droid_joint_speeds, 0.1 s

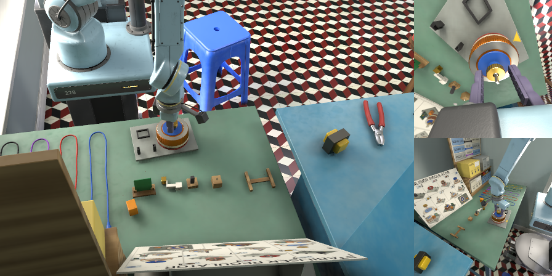R joints -58 40 -31 126 41 30 93, 394 231 79, 0 0 -100, -93 37 0, 42. Torso joints 530. Base. Camera 1067 154 875, -61 16 -78, 20 98 5

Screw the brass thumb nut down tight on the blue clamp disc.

[0.33, -0.09, 0.54, -0.08, -0.69, -0.21, -1.35, 0.42, 0.000, 0.000, 0.000, 0.00]
